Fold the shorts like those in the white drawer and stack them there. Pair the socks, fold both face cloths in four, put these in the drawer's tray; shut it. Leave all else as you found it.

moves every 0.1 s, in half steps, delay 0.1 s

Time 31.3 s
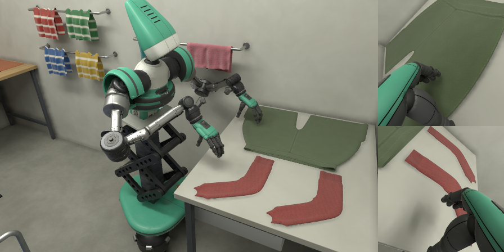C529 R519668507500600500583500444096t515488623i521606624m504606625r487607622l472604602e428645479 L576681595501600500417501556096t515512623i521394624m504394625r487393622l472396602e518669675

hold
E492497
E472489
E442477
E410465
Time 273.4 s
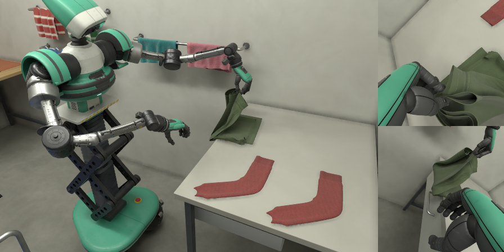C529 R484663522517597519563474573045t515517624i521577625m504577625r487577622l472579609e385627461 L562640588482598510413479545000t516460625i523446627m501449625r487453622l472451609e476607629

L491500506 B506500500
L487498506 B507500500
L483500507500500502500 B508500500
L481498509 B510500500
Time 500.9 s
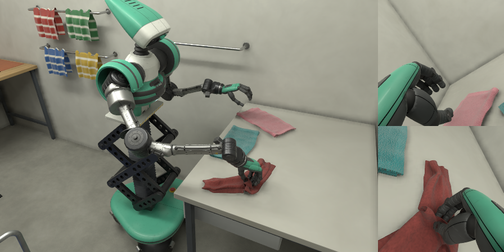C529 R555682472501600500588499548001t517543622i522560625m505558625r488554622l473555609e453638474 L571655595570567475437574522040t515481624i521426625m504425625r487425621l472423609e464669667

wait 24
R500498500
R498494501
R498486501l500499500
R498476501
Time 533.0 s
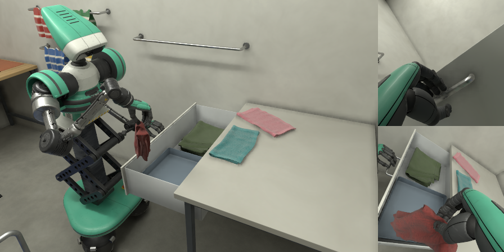C529 R447636509500600500570500572001t517543623i519561626m505557625r488553622l473554609e369642483 L452711603576553462453585524025t515473624i521433626m504433625r488432621l473431609e341668666

hold
Lt500501500i500499500m500500501r500499500l499500500
Lt500503500i500497500m500497500r500497500l500497500
hold
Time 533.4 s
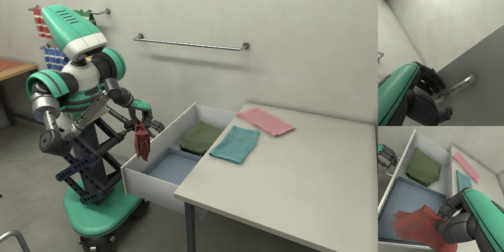C529 R447636509500600500570500572001t517543623i519561626m505557625r488553622l473554609e369642483 L453710603576553462453585524034t515478624i521429626m504428626r488428622l472426609e341668666

hold
hold
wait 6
L498498501
hold
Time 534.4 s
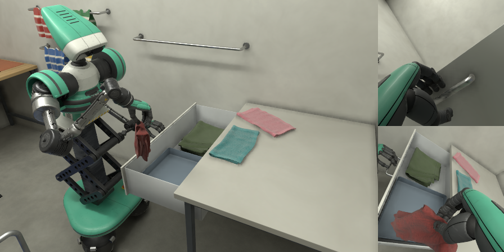C529 R447636509500600500570500572001t517543623i519561626m505557625r488553622l473554609e369642483 L453711603576553462453585524040t515480624i521426626m504425625r488425622l473423609e341668666

hold
R501500502 L498498501
R506500508500498500500 L491494505501498502500
R510500515500496500500 L483486511502498504500
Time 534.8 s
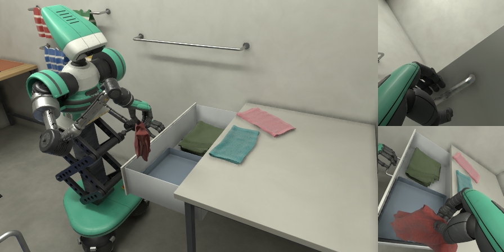C529 R447636509500600500570500572001t517543623i519561626m505557625r488553622l473554609e369642483 L452710604576553462453585524040t515480624i521426626m504425625r488425622l473423609e341667666

R515502521500492500500 L488462511
R519502528500490500500 L496436506499500498500
R521504532500490500500 L502424504498500496500
R521506532500490500500 L505420502496500497500
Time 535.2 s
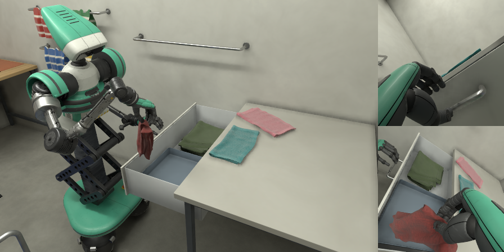C529 R451637515500600500564500577000t517543623i519561626m505557625r488553622l473554609e375641486 L450698605576554462452584524040t515480624i521426626m504425625r488425622l473423609e336661668

R520506530500488500500 L513422500495500496500
R519506533500488500500 L523430497497500495500
R518506531499490498500 L536444491
R518506531499490498500 L545456483501500502500
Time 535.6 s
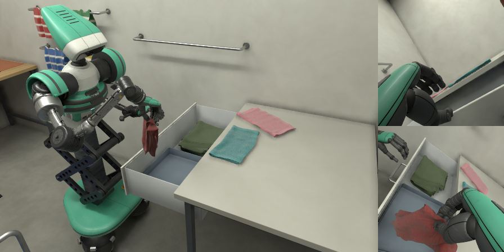C529 R456638522500600500558500582000t517543623i519561626m505557625r488553622l473554609e380641489 L455684604577551461454586523040t515480624i521426626m504425625r488425622l473423609e336661668

R518508531500490500500 L558466477503500505500
R518508531500490500500 L565470473504500507500
R518508531500488500500 L567472472506502508500
R517510529500488500500 L566472475507506510500t500502500i500498500m500499500r500498500l499499500
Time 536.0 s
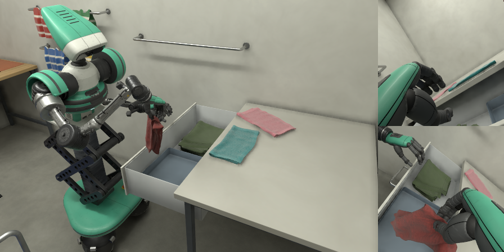C529 R459640528500600500552500585000t517543623i519561626m505557624r488553622l473554609e383641492 L466678600574555462451583525040t515480624i521426626m504425625r488425622l473423609e344670665

R516510530500490500500 L565470482510510515500
R516510532500490500500 L563468490513514520500t500503500i500498500m500498500r500498500l500498500
R516508532500490500500 L561466496515516524500l500498500e645524554
R516510530502490499500 L561468500516516523500t500502500i500498500m500497500r500498500l500497500e653506556
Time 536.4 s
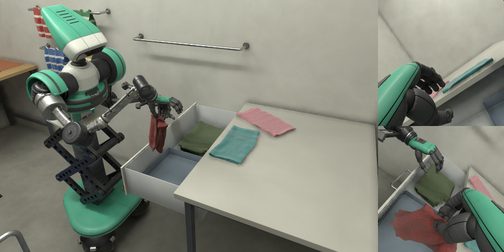C529 R463642534499600500545500589000t517543623i519561626m505557624r488553622l473554609e387641496 L480672596564567461443574535044t515483624i521424626m504424625r488423622l473421609e365681668

R513512529499490498500 L558472504516514523500m500498500l500498500e646488548
R513512529500490500500 L555474506516514523500t500502500i500498500r500498500e634472541
R513510529500490500500 L548476507518518518500e618458541
R514514531500490500500m500489495 L545480508518522513500i500499500m500499500r500499500l500499500
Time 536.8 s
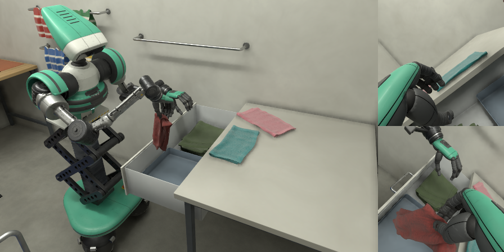C529 R466645541500600500537500593000t518544623i519561626m505557624r488553622l473554609e392640501 L493666597545582464437557552048t514485624i521422626m504422625r488421622l473419609e402677681

R513516529500490500500 L543484509517524511500
R513514529500490500500i501473488r500499499e513492511 L543482509516524510500i500499500m500499500r500499500
R513516529500490500500e509484504 L543482509518526509500
R514518527500490500500e509482504 L541482510518526509500t501501500i500499500m500499500r500499500l500499500
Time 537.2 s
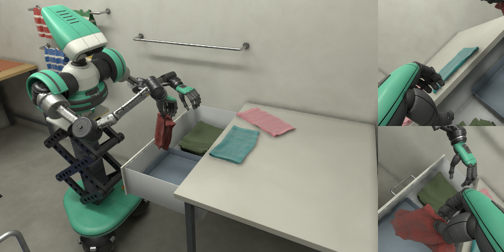C529 R469649548499600500530501595000t518544623i520561626m504556625r488552621l473554609e394639504 L502662599532589469444544570049t514485624i521421626m504421625r487420622l473418609e421664687

R514518527501490497500e512490510 L541484510516524510500
R513518529501490497500 L539486511517524511500t500502500i500499500m500499500r500499500l500499500
R513518529500490500500 L539484514519524511500
R513520529500490500500 L539484514518524509500i500499500m500499500r500499500l500499500
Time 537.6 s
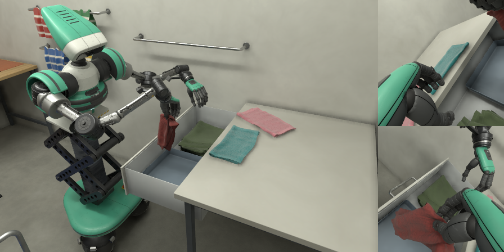C529 R472653554500600500523500597000t519544623i520561626m504556625r488552621l473554609e397637507 L510659602520595477455530584052t515487624i521420626m504420625r487419621l473417609e434654685

R512522528500490500500 L536486513516524510500
R512522528500490500500 L534488514516524510500t500501500i500499500m500499500r500499500l500499500
R512520528500490500500 L532488518518524509500
R512522528500490500500 L530490518518524509500i500499500m500499500r500499500l500499500
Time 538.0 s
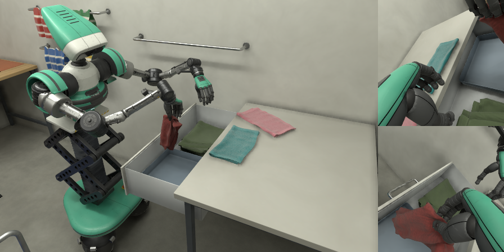C529 R475657559500600500517500599000t519544623i520561626m504556624r488552621l473554609e400638511 L517657605510598485468518593053t515488624i521419626m504419625r487419621l473416609e442650679

R511524526500490500500 L528492519518524509500r500499500
R511522526500490500500 L523494519516524510500t500501500i500499500m500499500r500499500
R509518522500492500500 L518494518515520508500
R506514517499494498500 L512496514512514505500
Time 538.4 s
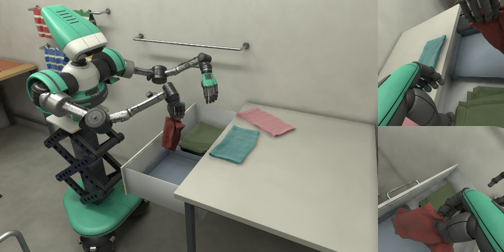C529 R478662565500600500509500600000t519544622i520561626m504556624r488552621l473554609e403637518 L522656610501600497486503599055t515488624i521418626m504418625r487418621l473415609e452641667

L506498508
R501502502 L502498504502502499500
hold
hold
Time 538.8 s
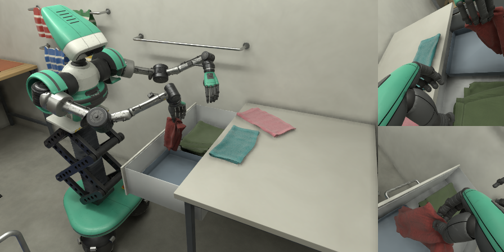C529 R479664566500600500508500600000t519544622i520561626m504556624r488552621l473554609e403637519 L523656611500600500490500599056t515489624i521418626m504418625r487417621l473415609e454639666

hold
hold
hold
hold
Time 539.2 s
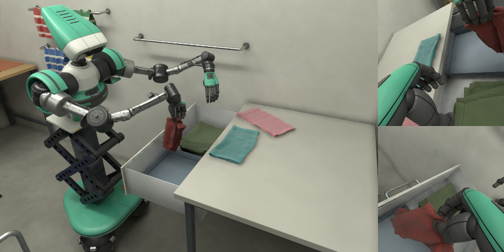C529 R479663566500600500508500600000t519544622i520561626m504556624r488552621l473554609e403637519 L523656611500600500490500599056t515489624i521418626m504418625r487417621l473415609e454639666

hold
hold
hold
hold
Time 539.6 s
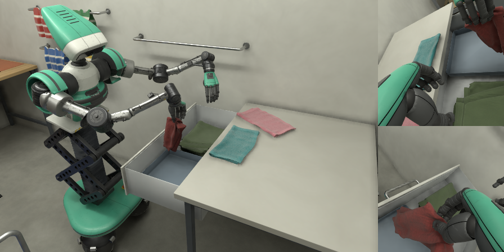C529 R479663566500600500508500600000t519544622i520561626m504556624r488552621l473554609e403637519 L523656611500600500490500599056t515489624i521418626m504418625r487417621l473415609e454639666

hold
hold
hold
hold
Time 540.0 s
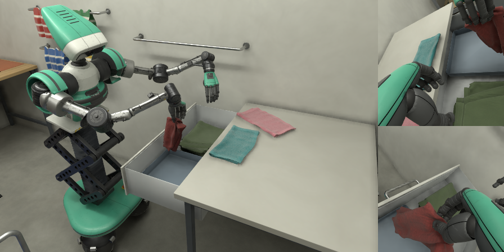C529 R479663566500600500508500600000t519544622i520561626m504556624r488552621l473554609e403637519 L523656611500600500489500599056t515489624i521418626m504418625r487417621l473415609e454639666

hold
hold
hold
hold
hold
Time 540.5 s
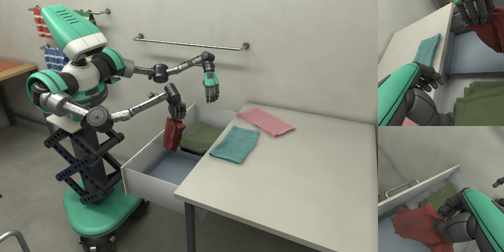C529 R479663566500600500508500600000t519544622i520561626m504556624r488552621l473554609e403637519 L523656611500600500489500599056t515489624i521418626m504418625r487417621l473415609e454639666

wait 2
R500510504
R502524508e500500500
R500538509501498502500e499500498
R500544509e497508499
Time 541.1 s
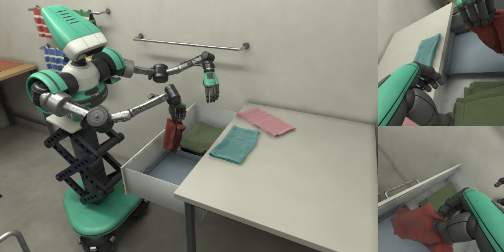C529 R479666567500600500508500600000t519544622i520561626m504556624r488552621l473554609e403637519 L523656611500600500489500599056t515489624i521418626m504418625r487417621l473415609e454639666

R499548507e495518503
R497548504m500489495
R496546502
R495548498
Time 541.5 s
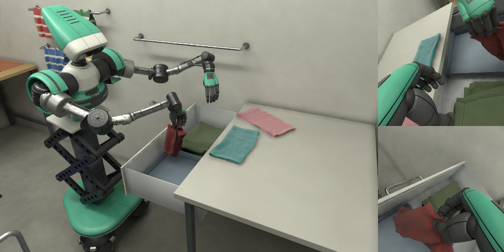C529 R479676568499600500507500600000t519544622i520561626m504556624r488552621l473554609e402640520 L523656611500600500490500599056t515489624i521418626m504418625r487417621l473415609e454639666

R492548493
R488548486
R486544482
R485542483
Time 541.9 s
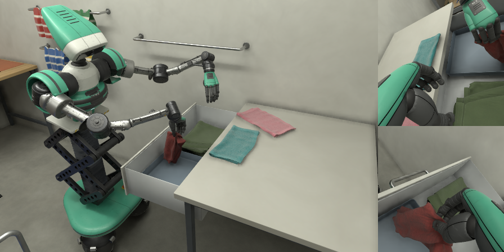C529 R477688566500600500507500600000t519544622i520561626m503555624r488552621l473554609e399647518 L523656611500600500489500599056t515489624i521418626m504418625r487417621l473415609e454639666

R485540479
R484538477
R482538473
R480536470
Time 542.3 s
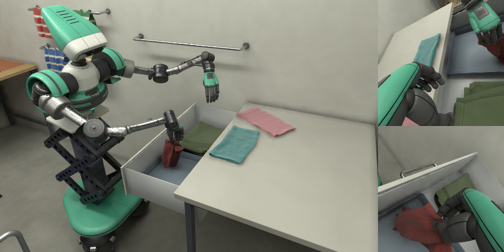C529 R474696562500600500507500600000t519544622i520561626m503555624r488552621l473554609e396650516 L523656611500600500489500599056t515489624i521418626m504418625r487417621l473415609e454639666

R479534468502500499500
R479532468
R478534466
R478532466501500502500
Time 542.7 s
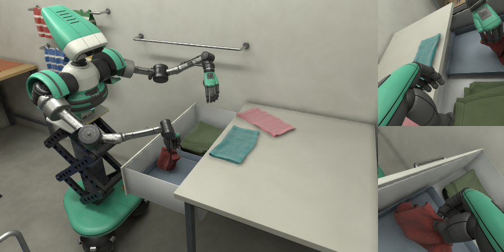C529 R470703556500600501507499600000t519544622i520561626m503555624r488552621l473554609e391655512 L523656611500600500489500599056t515489624i521418626m504418625r487417621l473415609e454639666

R476532467503500501500
R478530466
R478530466503500501500
R478528466
